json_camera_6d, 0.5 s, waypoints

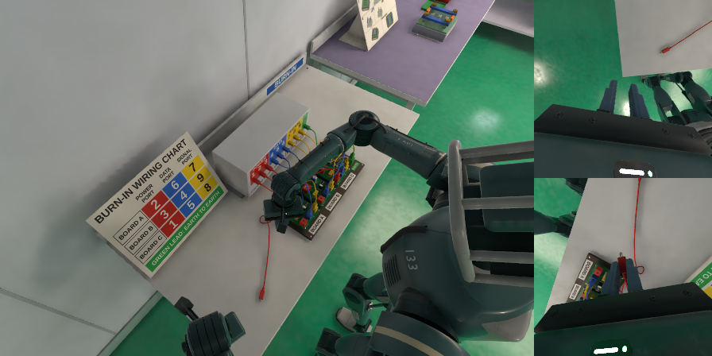R 45 148 971, -2 61 79, -99 10 -10, 13. L -106 362 675, -6 51 86, 82 -46 33, 22. Base. Camera 1055, 1 -57 -82
{"right": {"position": [0.045, 0.148, 0.971], "rotation": [0.138, 0.786, -0.602, -0.990, 0.099, -0.098], "gripper": 0.013}, "left": {"position": [-0.106, 0.362, 0.675], "rotation": [-0.565, -0.725, 0.393, 0.823, -0.463, 0.330], "gripper": 0.022}, "base": [0.000, 0.000, 0.000]}

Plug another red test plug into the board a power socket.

{"right": {"position": [0.117, 0.117, 1.000], "rotation": [0.517, 0.856, 0.013, -0.799, 0.489, -0.351], "gripper": 0.000}, "left": {"position": [-0.105, 0.362, 0.675], "rotation": [-0.565, -0.726, 0.393, 0.823, -0.462, 0.330], "gripper": 0.022}, "base": [0.000, 0.000, 0.000]}
